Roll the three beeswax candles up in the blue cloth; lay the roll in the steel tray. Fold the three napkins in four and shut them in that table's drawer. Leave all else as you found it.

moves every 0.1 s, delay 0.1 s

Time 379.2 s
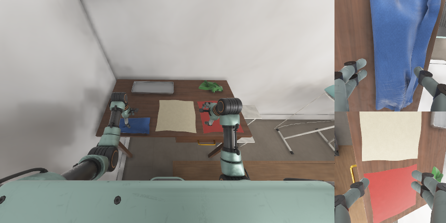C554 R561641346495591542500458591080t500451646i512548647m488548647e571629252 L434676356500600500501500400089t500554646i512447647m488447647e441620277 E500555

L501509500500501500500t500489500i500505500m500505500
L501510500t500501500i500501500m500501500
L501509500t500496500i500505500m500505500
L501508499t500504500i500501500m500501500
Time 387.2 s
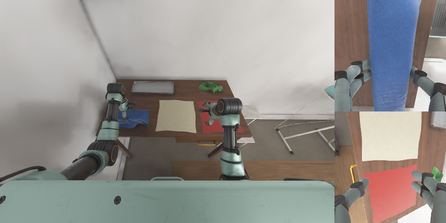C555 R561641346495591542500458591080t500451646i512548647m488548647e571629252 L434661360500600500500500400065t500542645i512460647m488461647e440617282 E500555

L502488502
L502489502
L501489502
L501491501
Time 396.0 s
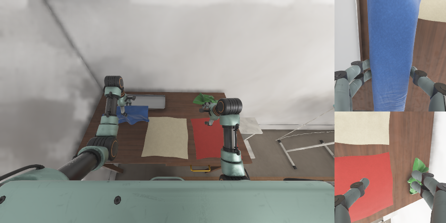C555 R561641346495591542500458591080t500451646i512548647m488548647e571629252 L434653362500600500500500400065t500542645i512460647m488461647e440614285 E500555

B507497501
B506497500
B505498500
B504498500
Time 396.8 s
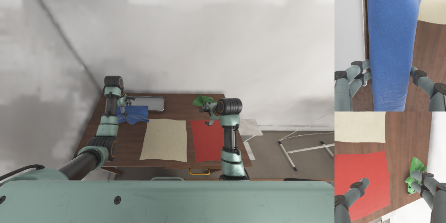C555 R561641346495591542500458591080t500451646i512548647m488548647e571629251 L434653362500600500500500400065t500542645i512460647m488461647e440614285 E500555

B504498500
B505498500
B506497500
B507496500
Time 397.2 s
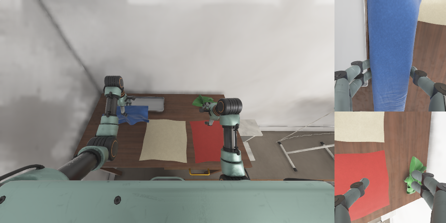C555 R561641346495591542500458591080t500451646i512548647m488548647e571629251 L434653362500600500500500400065t500542645i512460647m488461647e440614285 E500555

B508496500
B509496500
B509496500
B509496501
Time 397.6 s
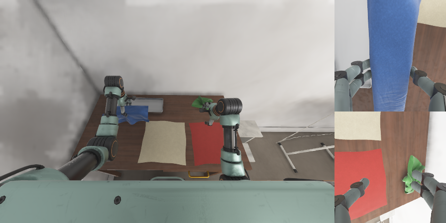C554 R561641346495591542500458591080t500451646i512548647m488548647e571629252 L434653362500600500500500400065t500542645i512460647m488461647e440614285 E500555

B510496501
B509496500
B509497500
B508497500
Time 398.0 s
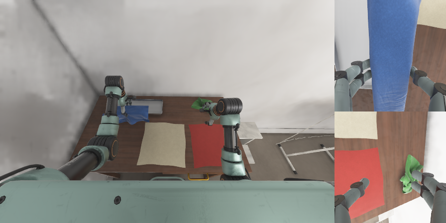C554 R562641346495591542500458591080t500451646i512548647m488548647e572629252 L435653363500600500500500400065t500542645i512460647m488461647e441614286 E500555

B506497500
B504498500
B502499500
B501499499
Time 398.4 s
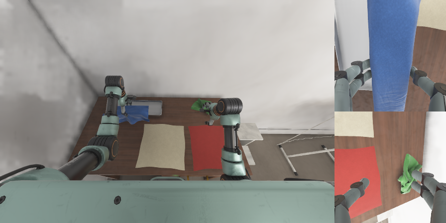C554 R562642346495591542500458591080t500451646i512548647m488548647e572629252 L435653363500600500500500400065t500542645i512460647m488461647e441614286 E500555

hold
B501499500
B502499500
B503498500
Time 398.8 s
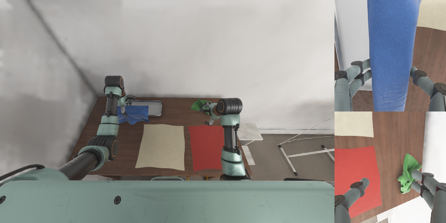C554 R562641346495591542500458591080t500451646i512548647m488548647e572629253 L435653363500600500500500400065t500542645i512460647m488461647e441614286 E500555

B505498500
B507497500
B508497500
B508496500
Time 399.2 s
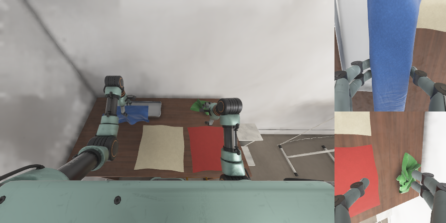C555 R561641346495591542500458591080t500451646i512548647m488548647e571629251 L434653362500600500500500400065t500542645i512460647m488461647e440614285 E500555

B509496501
B509496501
B510496500
B509496500
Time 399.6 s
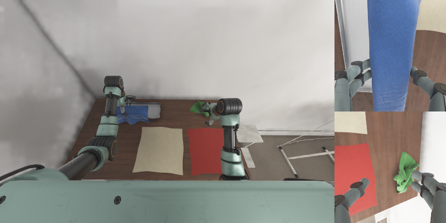C554 R561641346495591542500458591080t500451646i512548647m488548647e571629251 L434653362500600500500500400065t500542645i512460647m488461647e440614285 E500555

B509496500
B508496499
B507496499
B505497499
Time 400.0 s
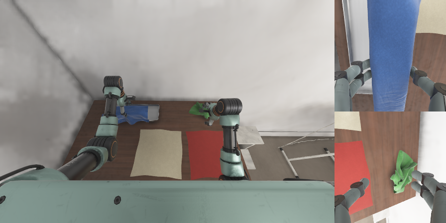C555 R560642344495591542500458591080t500451646i512548647m488548647e568628248 L433653360500600500500500400065t500542645i512460647m488461647e437614282 E500555

B503498500
B502499500
B502499500
R502500498
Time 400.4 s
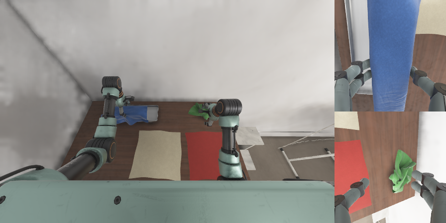C555 R559641343495591542500458591080t500451646i512548647m488548647e566629248 L432653360500600500500500400065t500542645i512460647m488461647e436615281 E500555

R502501499 B502499500
B504498500
B506497500
B506498501
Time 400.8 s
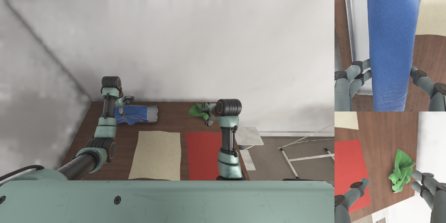C555 R558641343495591542500458591080t500451646i512548647m488548647e564629247 L431653359500600500500500400065t500542645i512460647m488461647e435615280 E500555

hold
hold
hold
hold
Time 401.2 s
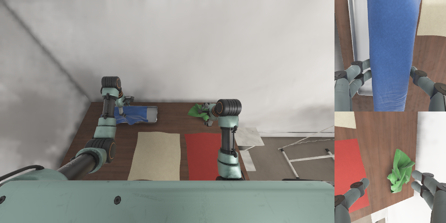C555 R558641342495591542500458591080t500451646i512548647m488548647e564629247 L431653359500600500500500400065t500542645i512460647m488461647e435615280 E500555

hold
hold
R503501500
hold
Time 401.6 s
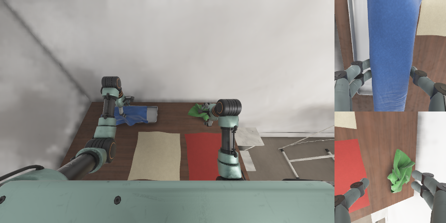C555 R558641343495591542500458591080t500451646i512548647m488548647e564629247 L431653359500600500500500400065t500542645i512460647m488461647e435615280 E500555

hold
hold
R502500498
hold
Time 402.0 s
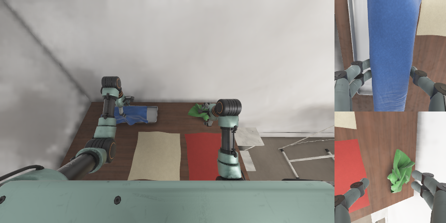C555 R558641343495591542500458591080t500451646i512548647m488548647e564629247 L431653359500600500500500400065t500542645i512460647m488461647e435615280 E500555

hold
L502498501
L503498505
L505498508
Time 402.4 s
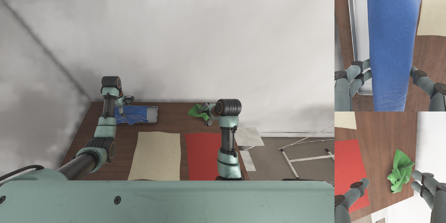C555 R558641343495591542500458591080t500451646i512548647m488548647e564629247 L431653361500600500500500400065t500542645i512460647m488461647e436614282 E500555

L505498509501500500500
L505498510
L505498510
L505498510
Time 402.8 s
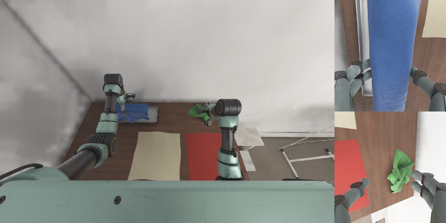C555 R558641343495591542500458591080t500451646i512548647m488548647e564629247 L433652366500600500500500400065t500542645i512460647m488461647e437611285 E500555

L506498511
L506498511501500501500
L505498510
L504498509501500500500
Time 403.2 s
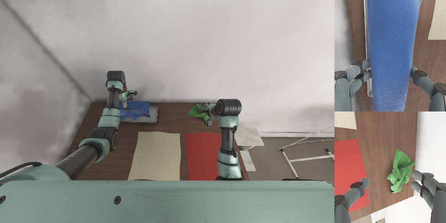C555 R558641343495591542500458591080t500451646i512548647m488548647e564629247 L435652371500600501500501400065t500542645i512460647m488461647e439607290 E500555

L503498509
L503499508501501500500
L503500507
L503500506501500500500
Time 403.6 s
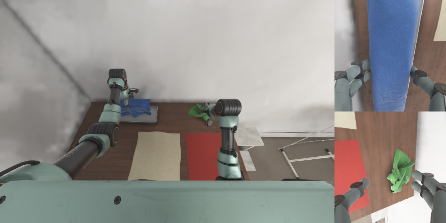C555 R558641343495591542500458591080t500451646i512548647m488548647e564629247 L436652376500600502499502400065t500542645i512460647m488461647e440604293 E500555

L503501507
L503502506501500500500
L503502506
L503502506
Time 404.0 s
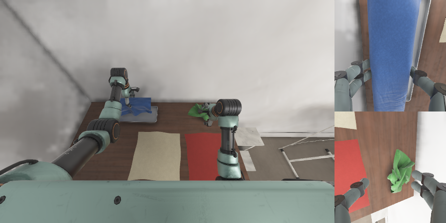C555 R558641343495591542500458591080t500451646i512548647m488548647e564629247 L436654380500600503500503400065t500542645i512460647m488461647e440601296 E500555

L503502506501500501500
L502503504
L502502503501500500500
L502501502
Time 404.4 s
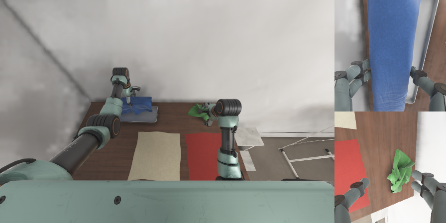C555 R558641342495591542500458591080t500451646i512548647m488548647e564629247 L437656384500600503500503400065t500542645i512460647m488461647e441597299 E500555

L502501501502500500500
L502500500
L502500498
hold
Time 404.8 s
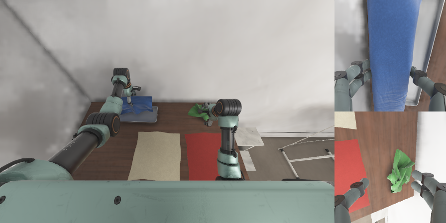C555 R558641342495591542500458591080t500451646i512548647m488548647e564629247 L437657385500600505500505400065t500542645i512460647m488461647e441595300 E500555

hold
hold
hold
hold
hold
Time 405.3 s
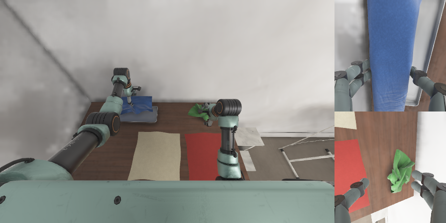C555 R558641342495591542500458591080t500451646i512548647m488548647e564629247 L437657385500600505500505400065t500542645i512460647m488461647e441595300 E500555

hold
L500498495
L500497495
hold
hold
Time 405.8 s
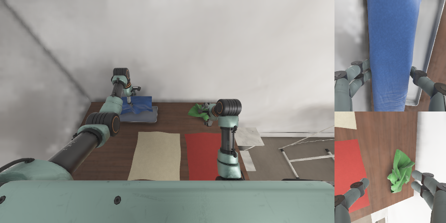C555 R558641342495591542500458591080t500451646i512548647m488548647e564629247 L437657385500600505500505400065t500542645i512460647m488461647e441596300 E500555

hold
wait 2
L502502496
L502505496
L502506496
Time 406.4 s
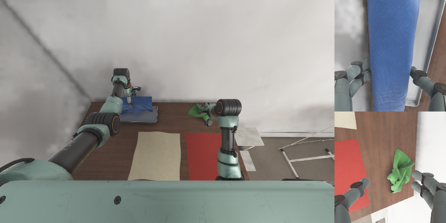C555 R558641342495591542500458591080t500451646i512548647m488548647e564629247 L437659385500600505500505400065t500542645i512460647m488461647e441595300 E500555

L501506496
L501506496
L502505495
L502503493
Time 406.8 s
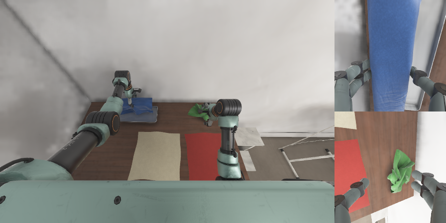C555 R558641342495591542500458591080t500451646i512548647m488548647e564629247 L437662386500600505500505400065t500542645i512460647m488461647e441595301 E500555

L501503491
L501503490
L501503490
L501503491
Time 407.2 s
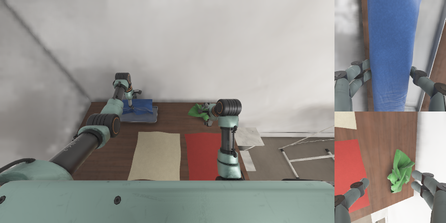C555 R558641342495591542500458591080t500451646i512548647m488548647e564629247 L437664384500600505500505400065t500542645i512460647m488461647e441598299 E500555

L501503491
L501503491
L501503492
L501503492
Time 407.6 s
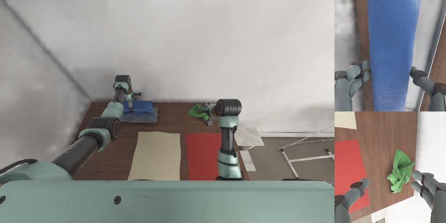C555 R558641343495591542500458591080t500451646i512548647m488548647e564629247 L437666382500600505500505400065t500542645i512460647m488461647e441600297 E500555

L502504491499501501500
L502504491
L502503492500500500500
L501503492
